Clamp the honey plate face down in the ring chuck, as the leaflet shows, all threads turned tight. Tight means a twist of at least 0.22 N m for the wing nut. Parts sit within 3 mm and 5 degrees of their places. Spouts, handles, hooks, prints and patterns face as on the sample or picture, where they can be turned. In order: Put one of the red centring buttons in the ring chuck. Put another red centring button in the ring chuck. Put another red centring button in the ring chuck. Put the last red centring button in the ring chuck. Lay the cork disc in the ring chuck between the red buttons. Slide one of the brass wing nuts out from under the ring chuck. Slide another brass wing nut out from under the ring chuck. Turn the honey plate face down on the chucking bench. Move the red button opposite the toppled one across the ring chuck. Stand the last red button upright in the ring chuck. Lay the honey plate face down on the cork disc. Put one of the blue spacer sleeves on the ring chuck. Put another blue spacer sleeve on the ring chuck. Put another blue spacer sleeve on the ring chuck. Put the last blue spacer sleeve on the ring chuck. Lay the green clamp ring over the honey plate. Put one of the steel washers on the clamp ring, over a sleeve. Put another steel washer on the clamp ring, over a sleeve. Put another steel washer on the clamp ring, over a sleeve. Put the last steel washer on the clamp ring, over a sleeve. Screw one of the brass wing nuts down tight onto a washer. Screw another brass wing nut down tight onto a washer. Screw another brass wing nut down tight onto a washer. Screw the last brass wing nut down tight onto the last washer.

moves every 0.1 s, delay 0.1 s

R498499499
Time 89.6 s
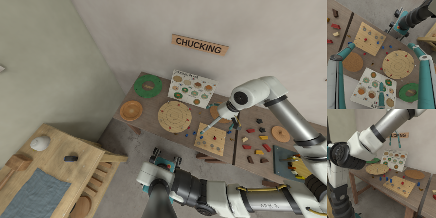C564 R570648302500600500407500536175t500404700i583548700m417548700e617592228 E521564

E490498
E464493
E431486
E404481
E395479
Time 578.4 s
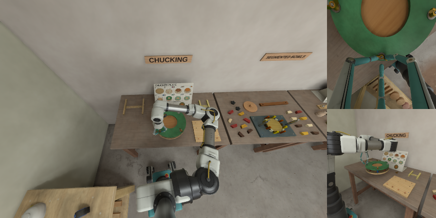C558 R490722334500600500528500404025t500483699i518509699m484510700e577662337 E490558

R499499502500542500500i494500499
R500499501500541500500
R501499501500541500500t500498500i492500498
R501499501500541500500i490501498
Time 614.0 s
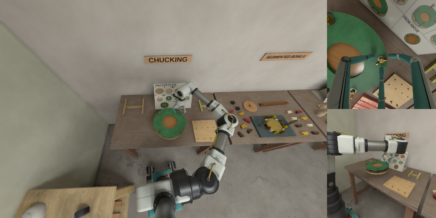C558 R535723383501600500595499530046t500471700i525515699m475515700e601660325 E490558

R499499498500474500500t500513500i490494500m511494500
R499499499500487500500t500506500i490494500m505497500
Rt500505500i496497500m505497500
Rt500502500i499500500m501499500
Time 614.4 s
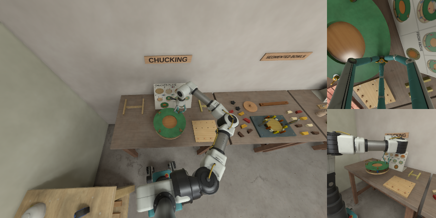C558 R535723383500600500577500564018t500486700i514508700m486508700e601659325 E490558

Rt500509497i493496497m510494496
Rt500513495i486492494m516491493
R500498499500503500500t500513495i486492494m516491493
R500498499500522500500i486492494m517491493
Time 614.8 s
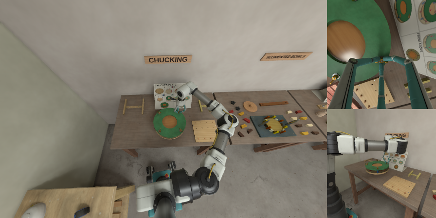C558 R535723383500600500576500565010t500490699i510506698m489506699e601660325 E490558

R500498499500543500500t500513495i484491493m519490492
R500498499500560500500t500514495i483491493m520489492
R499498500500568500500t500512496i485495495m515490494
R500498500500571500500t500513495i482496493m515487493
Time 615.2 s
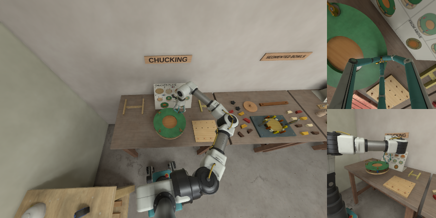C558 R535723383500600500596500526009t500490699i511503698m491508699e601660325 E490558

R500499500500573500500t500514495i480497493m515485492
R500498500501573500500m515484492
R500499499501573499500i480498493e501500499
R500499499500573499500t500513495
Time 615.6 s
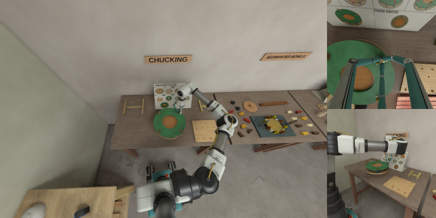C558 R535723383500600500587500451009t500490698i510503698m491508699e601661325 E490558

R501499499500573500500i481498493m515485492
R501499499500573500500
R501499498500572500500
R500499498500572500500t500509498i487498496m513489494
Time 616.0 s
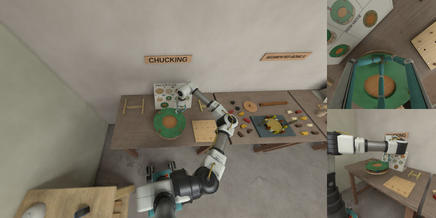C558 R535724384500600500526500404009t500491698i509506698m488505699e601661325 E490558

R500499498500572500500t500509497i487497495m516490493
R499499498500573500500t500510497i486496495
R499499498500573500500i487497495
R499499498500573499500t500509497i487497496m515490494
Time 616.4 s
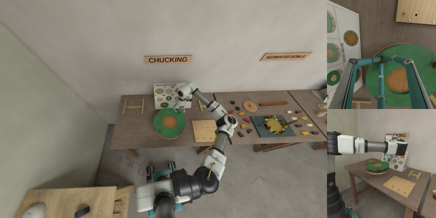C558 R536724384500600500451500413009t500491699i509506698m488506699e601663325 E490558

R499498498500573500500t500508497i488497496m514490494e502500499
R499499498500573500500m514491494
R499499498500573500500t500507498m513491495
R498499498500573500500
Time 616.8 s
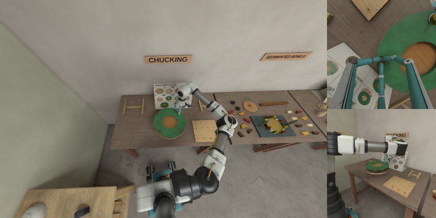C558 R536723383500600500404500474010t500491698i510506698m489506699e601663325 E490558

R498499498500569500500t500505498i491498497m510493496
R498499499500550500500t500502499i497499499m503498499
R499499499500527500500t500500499i500501500m499500500
R498499500500509500500t500499500i501501500m499500500
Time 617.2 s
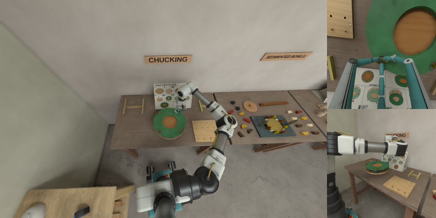C558 R535723383500600500408500540011t500490699i511505698m489507699e601663324 E490558

R498499500500498500500t500499500i501503500m498500500
R498499500500487500500t500498500i501503500m498501500
R499499499500476500500t500493500i504505500m495503500
R499498499500459500500t500485501i511509501m490506500
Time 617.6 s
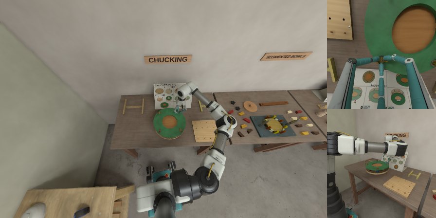C558 R535723383500600500407500538016t500487699i513506698m486508699e601664325 E490558

R499498499500443500500t500484501i516512501m489506500
R499498499500432500500i510506501
R499499499500426500500t500496500i504501500
R499499499500424500500i499498500m499501500
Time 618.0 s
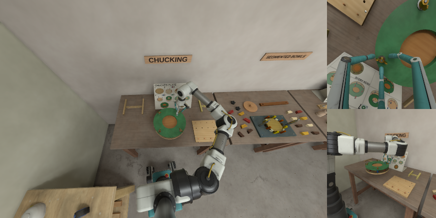C558 R535723383500600500402500479047t500470700i527516700m475514700e601663325 E490558

R499498499501423500500
R499498498501423500500e502495499
R499498498500423500500
R499499498500424500500
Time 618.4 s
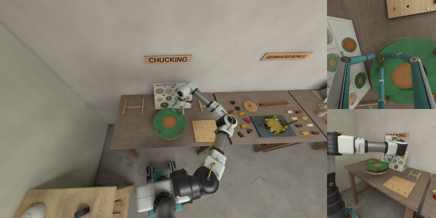C558 R535723383500600500449500414046t500470699i526515699m475515700e601663325 E490558

R500499499500424500500
R500499499500424500500
R500498499500423500500
R499499499500423500500
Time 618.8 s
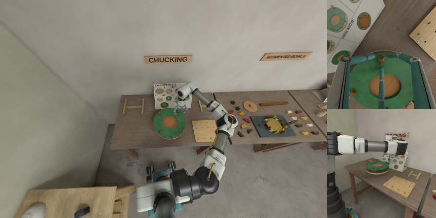C558 R535723383500600500529500404046t500470699i526515699m475515700e601661325 E490558

R499499499500423500500
R499499499500423500500
R499498499500423500500
R499498498500423500500
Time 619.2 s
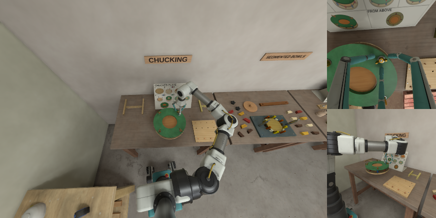C558 R535724383500600500590499457046t500470699i526515699m475515700e601661325 E490558

R500498498500426500500t500503500i498499500m502498500e503496498
R503496496500439500500t500508500i493496500m507496500
R506494495500455500500t500503499i497498499m504498499
R506495494500473500500t500512496i485491495m515491495
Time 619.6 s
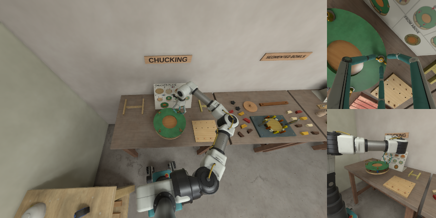C558 R536723383501600500595499531038t500474700i522512699m479512700e602660325 E490558

R504496496t500522492i474485489m526485489
Rt500529490i465480484m535480484
Rt500521493i472484487
Rt500514496i477489491m517491493
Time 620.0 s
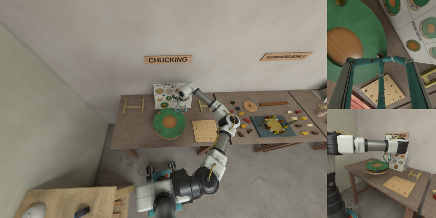C558 R537722382501600500588499547000t500493693i507502694m498501692e603659323 E490558

Rt500488506i510508506m486509507
Rt500487506i512510507m486510507
R499500497500511500500i514511506
R498500497500533500500i507505502
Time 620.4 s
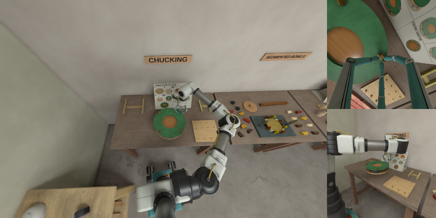C558 R537722382501600500588499547022t500483699i516510700m487508698e603659324 E490558

R496499496500554500500i499499499m498501501
R495498496500569500500i496497499
R494499496500574500500t500501500m500499500
R493499498501576500500i498498499
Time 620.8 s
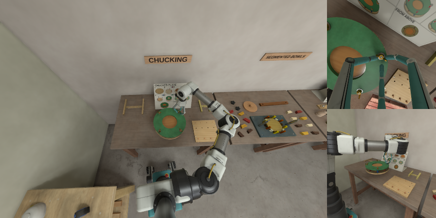C558 R536722381500600500600500494027t500481700i517510700m483511700e603660324 E490558

R493499499501577500500
R493499500500577500500e496500503
R494498501500577500500
R495498503500577500500i499500500
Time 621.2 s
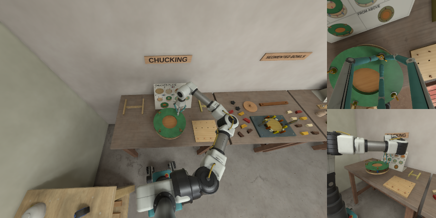C558 R534722381500600500563500422025t500482700i517509700m484510699e602661324 E490558

R496499503500578500500
R497499504500578500500
R498499504500573500500
R499499503500562499500i498500500
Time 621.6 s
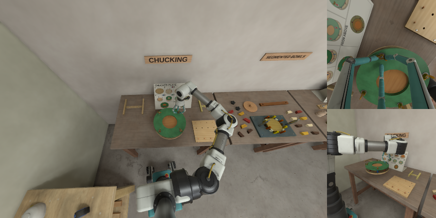C558 R533722382500600500484500401025t500482699i517509700m484510699e601661325 E490558

R500499502500552499500i497500499
R501499502500545499500t500499500
R502499501500542500500i494500499
R503499500500541500500
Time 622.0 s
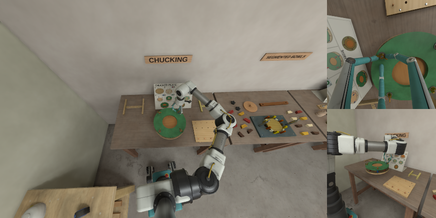C558 R533722384500600500433500426026t500483699i521509700m484510699e600662326 E490558

R503499499500537500500t500498500i491501498
R503499498500530499500i489501498
R503499497500523499500t500497500i488502497
R502498497500518499500i486502497
